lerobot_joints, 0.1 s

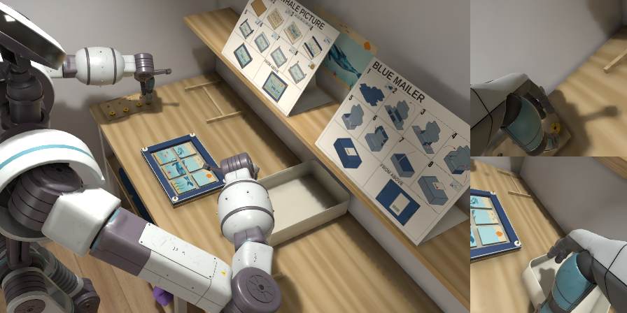R joints 68 45 -78 114 43 -57 38, 616 -52 135, 0 1 -100, 82 58 0, 110, tips 22 -7 153, 34 123 155, 9 123 155. L joints 26 63 -26 88 27 -80 92, 590 693 56, -1 0 -100, -24 -97 1, 37, tips 22 -29 153, 34 -87 154, 9 -87 154. Torso joints 548. Base. Camera -26 -972 1342, 40 61 -68, 86 -51 5
{"right_j1.pos": 68.3, "right_j2.pos": 45.4, "right_j3.pos": -78.0, "right_j4.pos": 113.6, "right_j5.pos": 42.6, "right_j6.pos": -56.7, "right_j7.pos": 38.0, "right_grip.pos": 92, "right_thumb_x.pos": 21.7, "right_thumb_y.pos": -6.9, "right_thumb_z.pos": 153.3, "right_index_x.pos": 33.6, "right_index_y.pos": 123.3, "right_index_z.pos": 154.7, "right_middle_x.pos": 8.8, "right_middle_y.pos": 122.9, "right_middle_z.pos": 154.6, "left_j1.pos": 26.3, "left_j2.pos": 63.2, "left_j3.pos": -26.1, "left_j4.pos": 88.5, "left_j5.pos": 26.8, "left_j6.pos": -80.4, "left_j7.pos": 92.4, "left_grip.pos": 31, "left_thumb_x.pos": 21.6, "left_thumb_y.pos": -29.2, "left_thumb_z.pos": 152.9, "left_index_x.pos": 33.7, "left_index_y.pos": -86.7, "left_index_z.pos": 154.2, "left_middle_x.pos": 9.1, "left_middle_y.pos": -86.9, "left_middle_z.pos": 154.1, "t1.pos": 548.0, "forward.pos": 0.0, "left.pos": 0.0, "turn_left.pos": 0.0}

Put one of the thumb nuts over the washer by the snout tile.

{"right_j1.pos": 68.3, "right_j2.pos": 45.4, "right_j3.pos": -78.0, "right_j4.pos": 113.6, "right_j5.pos": 42.6, "right_j6.pos": -56.7, "right_j7.pos": 38.0, "right_grip.pos": 92, "right_thumb_x.pos": 21.5, "right_thumb_y.pos": -6.9, "right_thumb_z.pos": 153.3, "right_index_x.pos": 33.5, "right_index_y.pos": 122.8, "right_index_z.pos": 154.3, "right_middle_x.pos": 9.2, "right_middle_y.pos": 123.0, "right_middle_z.pos": 154.9, "left_j1.pos": 25.7, "left_j2.pos": 62.1, "left_j3.pos": -26.3, "left_j4.pos": 87.3, "left_j5.pos": 25.7, "left_j6.pos": -78.8, "left_j7.pos": 93.0, "left_grip.pos": 31, "left_thumb_x.pos": 21.3, "left_thumb_y.pos": -28.4, "left_thumb_z.pos": 153.0, "left_index_x.pos": 33.8, "left_index_y.pos": -86.5, "left_index_z.pos": 154.4, "left_middle_x.pos": 9.0, "left_middle_y.pos": -87.4, "left_middle_z.pos": 154.2, "t1.pos": 547.9, "forward.pos": 0.0, "left.pos": -0.1, "turn_left.pos": 0.0}
